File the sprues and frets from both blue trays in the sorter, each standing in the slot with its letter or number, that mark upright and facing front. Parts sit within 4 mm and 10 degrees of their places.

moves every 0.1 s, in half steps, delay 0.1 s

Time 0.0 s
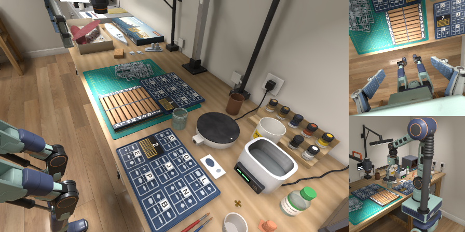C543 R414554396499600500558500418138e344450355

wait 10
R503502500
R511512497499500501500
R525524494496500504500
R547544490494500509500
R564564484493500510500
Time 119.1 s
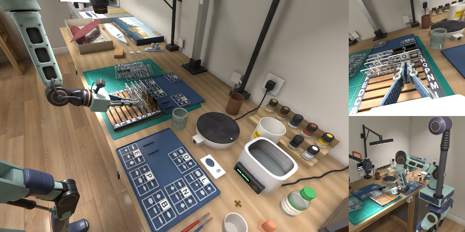C543 R461622401575546547553500415002e395504384

R498506496509500508500
R500510497
R500510497
R503510497
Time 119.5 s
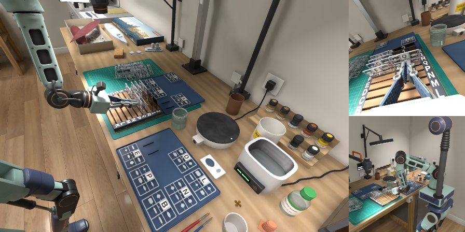C543 R460623400574546550553507415002e398505384

R501512498497500497500
R499512502494500495500
R496514505491500495500
R496514505493500496500
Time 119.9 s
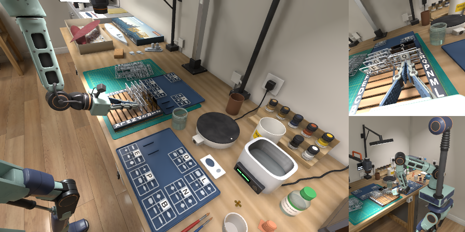C543 R460625400575546548553503415002e396508386

R499510502
hold
hold
R500500500500500500510
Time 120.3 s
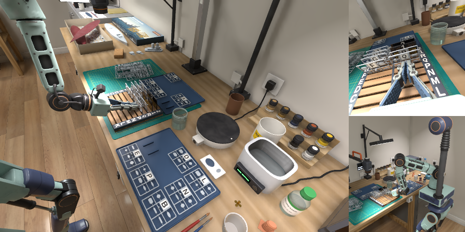C543 R460627401575546547553500415002e395509386

R500500500500500500508
hold
hold
R495494496499500502500
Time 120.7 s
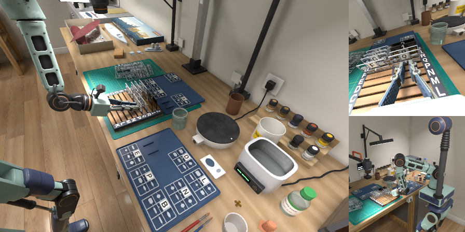C543 R460627400575546547553500415014e395509386

R488486489
R486472480496500505500
R496460468492500512500
R510446453487500521500
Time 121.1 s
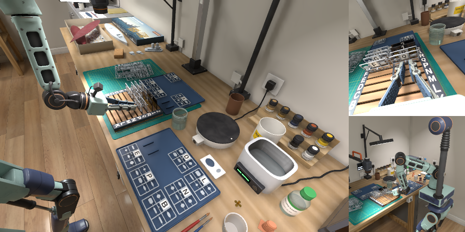C543 R458622397574549546553500415014e395500382

R519432439483500528500
R520424435480500533500
R521420431478500534500
R522424429478500534500
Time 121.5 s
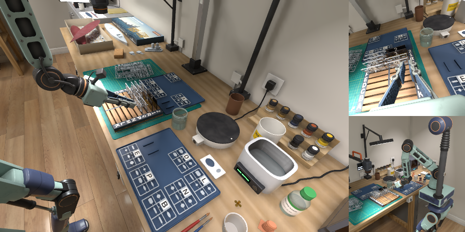C543 R461610387563566540553500415014e400477364

R522432429480500533500
R522442435482500530500
R519460445485502524500
R521474455487502518500
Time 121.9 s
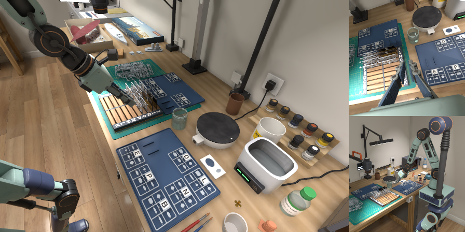C543 R465594370543586528553501415014e400455327

R518478458488500516500
R524480442484500521500e519494448
R529482424482500527500
R533490417481500531500
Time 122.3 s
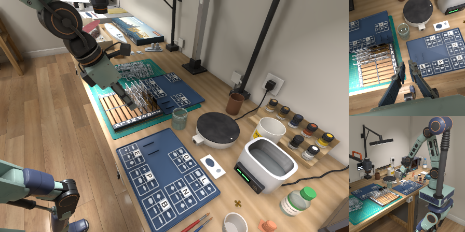C543 R470589358529594518553500415014e404454315

R534496410480502533500
R534506410478502534500
R534518415480500533500
R532534427480500533500
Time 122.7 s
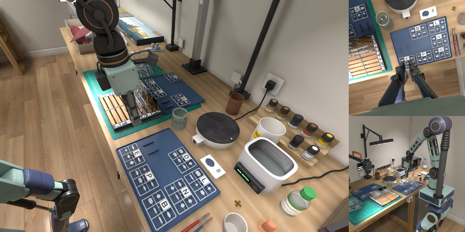C543 R476588342508600506553501415014e412457314

R530550438477500533500
R527568454477500533500
R523584467478500531500
R521590476479500530500
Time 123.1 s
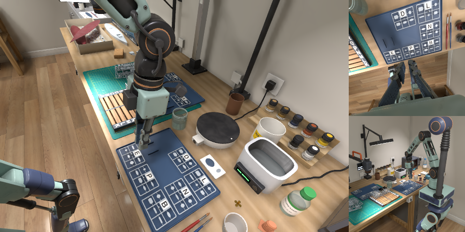C543 R483601327479597488553501415014e439474319

R518590479481500528500
R515574486486500519500
R507554492492500509500
R501530498
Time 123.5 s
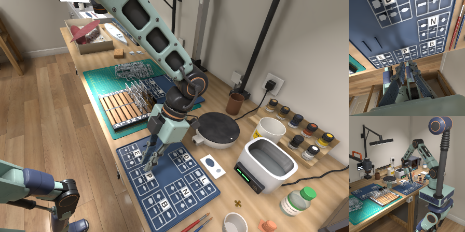C543 R487617323462590477552501415014e453491324

R500512500
hold
hold
hold
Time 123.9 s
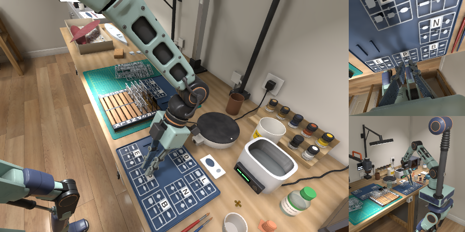C543 R487621323461589476552500415014e455495325

hold
hold
hold
hold
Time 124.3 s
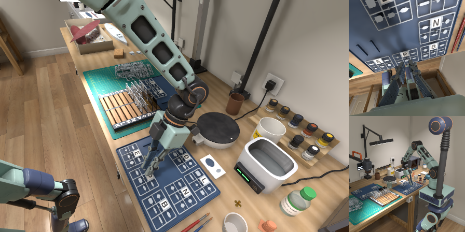C543 R487621323462589476552500415014e454494325

hold
hold
hold
hold
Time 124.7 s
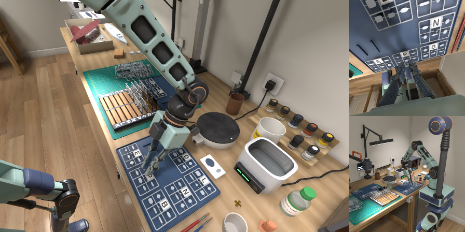C543 R487621323462589477552500415014e454494325

hold
R494508495
R485518490
R482528487500500503500
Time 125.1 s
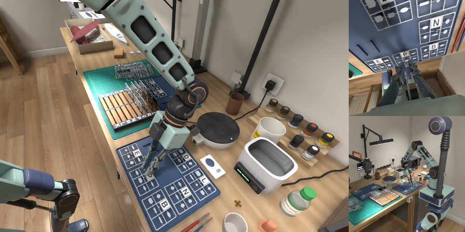C543 R486622322462589477552500415014e455495325

R482532487
R490528494
R495520496
R498512499
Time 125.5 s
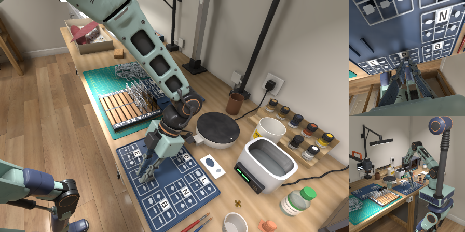C543 R483628320460589477552501415014e456498325

R500506500
hold
R500500500500500500486
hold
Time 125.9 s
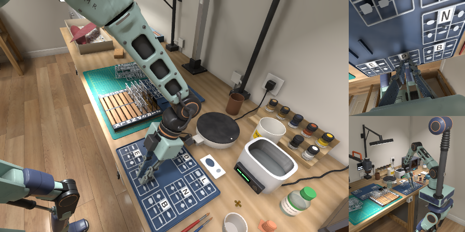C543 R483629320461589477552501415014e457498325

hold
hold
hold
hold
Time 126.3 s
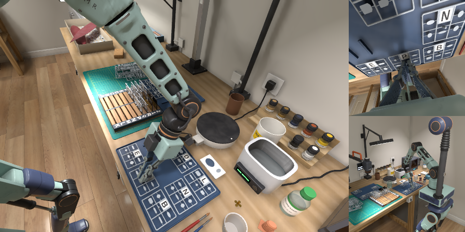C543 R483629320460589477552501415003e457498325

hold
hold
R500484500
R499468502
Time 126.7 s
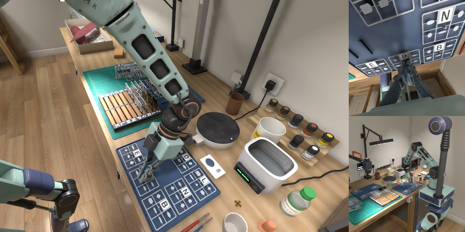C543 R483628320460589477552501415003e456497324

R496458507502500494500
R494458516505500491500
R489470531510500482500
R483484544514502475500
